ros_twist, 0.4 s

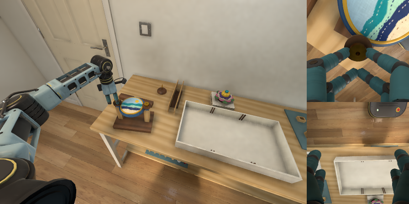R 308 -360 370, 0 0 -100, 0 100 0, 112, tips 19 -66 131, 19 66 131, -19 66 131, -19 -66 131. L 518 403 179, 0 0 -100, -74 -67 0, 20, tips 18 18 130, 19 -18 131, -19 -6 127, -19 6 127. Base. Head 20 46. Camera 129 28 681, 65 24 -72, 34 -94 0

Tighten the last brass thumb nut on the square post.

right_twist: {linear: {x: 0.000, y: 0.000, z: 0.000}, angular: {x: 0.00, y: 0.00, z: 0.00}}
right_gripper: {position: 0.112}
right_thumb: {thumb_x: 0.000, thumb_y: 0.000, thumb_z: 0.000}
right_index: {index_x: 0.000, index_y: 0.000, index_z: 0.000}
right_middle: {middle_x: 0.000, middle_y: 0.000, middle_z: 0.000}
right_ring: {ring_x: 0.000, ring_y: 0.000, ring_z: 0.000}
left_twist: {linear: {x: 0.015, y: 0.006, z: 0.000}, angular: {x: 0.00, y: 0.01, z: -0.85}}
left_gripper: {position: 0.006}
left_thumb: {thumb_x: 0.000, thumb_y: 0.000, thumb_z: 0.000}
left_index: {index_x: 0.000, index_y: 0.000, index_z: 0.000}
left_middle: {middle_x: 0.000, middle_y: 0.000, middle_z: 0.000}
left_ring: {ring_x: 0.000, ring_y: 0.000, ring_z: 0.000}
cmd_vel: {linear: {x: 0.000, y: 0.000}, angular: {z: 0.000}}
head: {pan: 0.00, tilt: 0.00}
